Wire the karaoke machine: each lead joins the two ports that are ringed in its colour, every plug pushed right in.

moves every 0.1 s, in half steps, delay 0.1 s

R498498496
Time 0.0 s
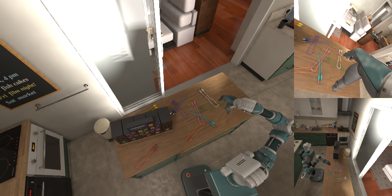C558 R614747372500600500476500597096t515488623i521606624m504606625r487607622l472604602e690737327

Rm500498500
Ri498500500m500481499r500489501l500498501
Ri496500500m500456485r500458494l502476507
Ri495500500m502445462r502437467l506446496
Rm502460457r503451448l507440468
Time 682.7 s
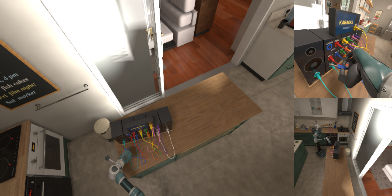C558 R418793307484585549578481560002t518533607i519557608m507545563r490543556l478542551e468754213

R515498521507538496500i500493496
R515500521506538495500
R514500524506538495500
R513500527504538496500
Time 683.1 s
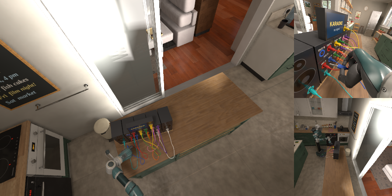C558 R423793312501583555590476535002t518533607i518556608m507545563r490543556l478542551e460754221

R506500530505530497500
R499500534504520498500
R494498532502510499500
R493498526
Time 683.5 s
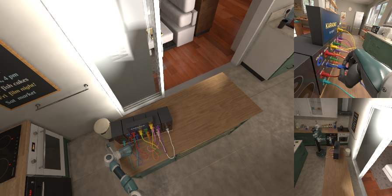C558 R425793319514581556595473514002t518533607i518556608m507545563r490543556l478542551e450755228

R494498514
hold
R497498499
hold
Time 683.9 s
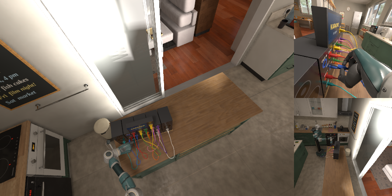C558 R424793323515581556595473513002t518533607i518556608m507545563r490543556l478542551e447755230

hold
R496498502499500498500
R496496504496498497500
R496496509494498496500
R496494509492498497500
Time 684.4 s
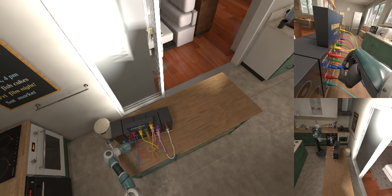C558 R424793324516582555595472514002t518533607i518556608m507545563r490543556l478542551e446755230

R496496509
R496496509497500499500
R496498509
R496498509
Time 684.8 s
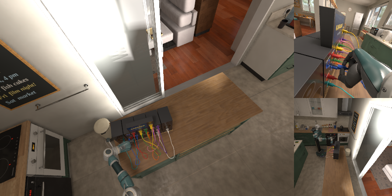C558 R424793326516584552595472516002t518533607i518556608m507545563r490543556l478542551e443755232

R495498507
R495498507
R495500507
R495500507
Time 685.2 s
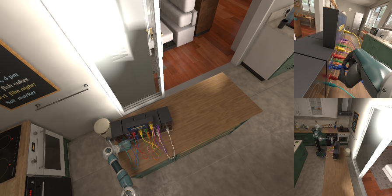C558 R423793328516584552595472516002t518533607i518556608m507545563r490543556l478542551e441755233

R497498508
R496498509
R495498507t501509495i502491495
R498500496t502511495i502490495
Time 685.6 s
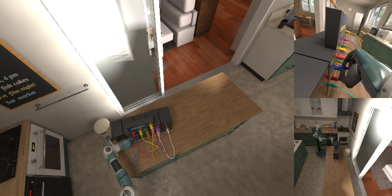C558 R423793330517584552595472515002t517534607i518557608m507545563r490543556l478542551e439755233

R498500496t502511494i502489494
hold
hold
hold
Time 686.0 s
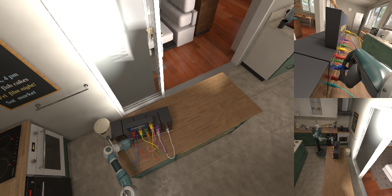C558 R423793330516584552595472516002t517534607i518557608m507545563r490543556l478542551e440755233

hold
Rt502513493i502487493
R495498498t503517490i504484490
R494496501t503519489i503483489
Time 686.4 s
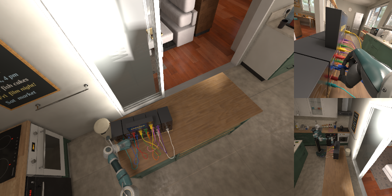C558 R423793330516584552595472515002t517534607i520556608m507545563r490543556l478542551e440755233

R492496502i501483488
R494494501t503517490i503484490
R496496500t504519489i504483489
R496496502
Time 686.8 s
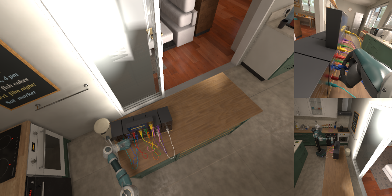C558 R423792330517584552595472515001t516534606i519556608m507545563r490543556l478542551e439755233

R498498501
R499498503
R499500503
R496500502
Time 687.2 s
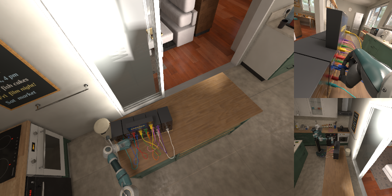C558 R423792330516584552595472516001t516534607i519556608m507545563r490543556l478542551e439755234

R496500500
R496500500
hold
R494498501
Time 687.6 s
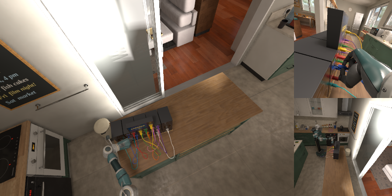C558 R422793331516584552595472516001t517534606i519556608m507545563r490543556l478542551e438755234

R496498500
R498498501
hold
hold
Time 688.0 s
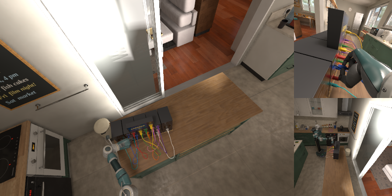C558 R422793331516584552595472515001t517534606i519556608m507545563r490543556l478542551e438755234

R497498499t504519488i504482488
Rt504524484i505478484
R496496502
R497496504i505478483
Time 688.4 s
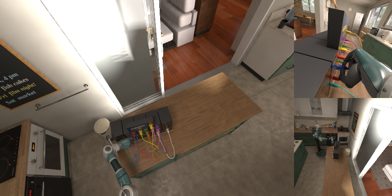C558 R422793331516584552595472516001t517534606i519556608m507545563r490543556l478542551e438755234

R495496507t505524484
R494498510500502500500
R492498511
R493498513503502501500
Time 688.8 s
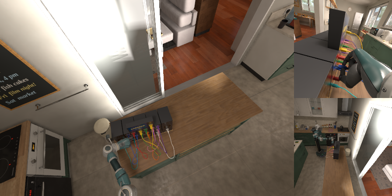C558 R422792332517584552595472515001t516534606i519556608m507545563r490543556l478542551e437755234

R494498514503502501500
R492498515
R493498517500502500500
R493498513502502499500
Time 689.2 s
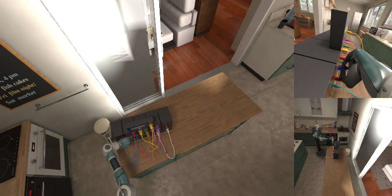C558 R421792334517584552595472513001t515535606i519556608m507545563r490543556l478542551e434755235

R492498511502502499500
R494498510
R494498510
R494498510500500500500
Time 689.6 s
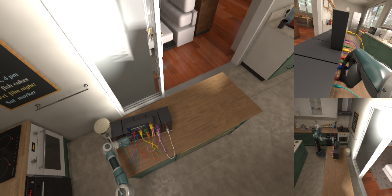C558 R421792335518583552595472512001t515535606i519557608m507545563r490543556l478542551e432756236

hold
hold
R496498504t505522486i505479485
R496500500t502511494i502489494
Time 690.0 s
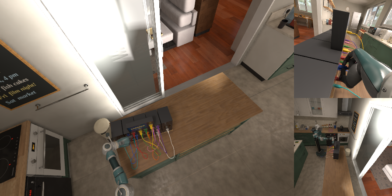C558 R421792335518583552595472511001t515535606i519557608m507545563r490543556l478542551e431756236

R496500497t500499500i500499500
R495498498i500501500
R494494496t500498500i500501500
R494488492t500497500i500501500
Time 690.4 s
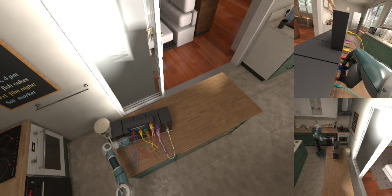C558 R421792335518583552595472512003t514534606i518559609m507545563r490543556l478542551e432756236

R496474475t500496500i500502499
R498464456t501492501i499509499m500499505r500498503l501498502
R503458434501498502500t502495500i499509499m500498507r500499503l500499503
R504462419501496502500i499506500m500498507r500498506l501498506e564470468
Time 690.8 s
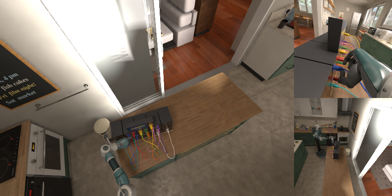C558 R420787329518583552595472512012t515527607i518565608m507544566r490542558l478541552e436753235

R505472408500490504500i500501500m500500506r500499504e574462456
R502486403498486505500t501500500m500501504l500500502
R502494396497482508500m500501503r500500502l500500502
R501498394498478510500r500500502
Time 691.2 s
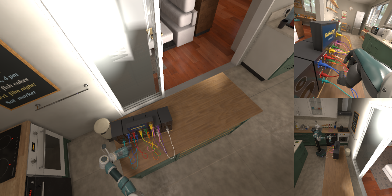C558 R422782310511584554595475519015t517526606i517568608m507543573r490541562l478540557e451746226

R501498394498478510500r500500502l501499502
R501502394498478510500r500500502
R499502400498478510500
R499500409498480510500l500500501
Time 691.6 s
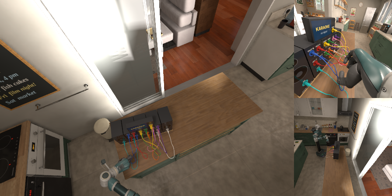C558 R422782289497584554592481534015t517526606i517568608m507543574r490541565l479539559e467746212

R498498429497484508500
R498500452498490505500
R497500477
Rr500499501
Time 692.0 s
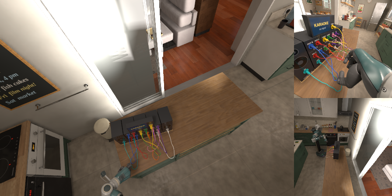C558 R422782276488584553589486543015t517526606i517568608m507543574r490541565l478539560e477748201

hold
hold
hold
hold
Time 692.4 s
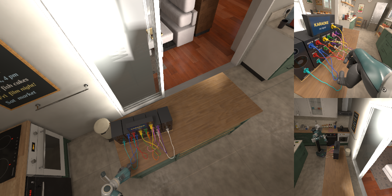C558 R422782276488584553589486543015t517526606i517568608m507543574r490540566l478539560e477748201

hold
hold
hold
hold
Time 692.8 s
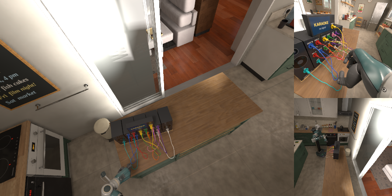C558 R422782276488584553589486543015t517526606i517568608m507543574r490540566l478539560e477748201

hold
hold
hold
hold
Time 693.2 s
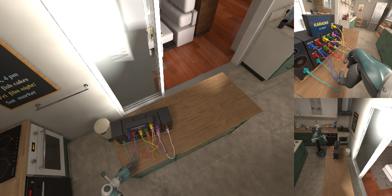C558 R422782276488584553589486543015t517526606i517568608m507543574r490540566l478539560e477748201

done
